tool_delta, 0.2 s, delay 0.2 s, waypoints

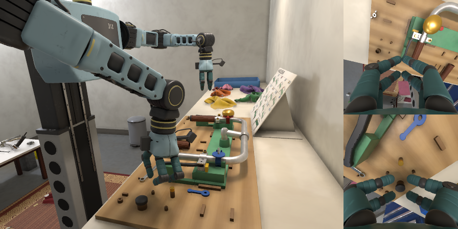R -47 299 463, -12 99 -6, 45 0 -89, 20, tips 19 -18 109, 19 18 109, -19 18 109, -19 -18 109. L 158 159 1042, 0 100 0, -5 0 -100, 0, tips 19 10 130, 19 -6 128, -19 -8 128, -19 9 128. Base. Camera 364, -2 26 96, 100 6 0

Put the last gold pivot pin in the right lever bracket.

R503500504500500500499t500500500i500500500m500500500r500500500 L500500500500500500500t500473482i500536471m500536471r500463471 B500500500
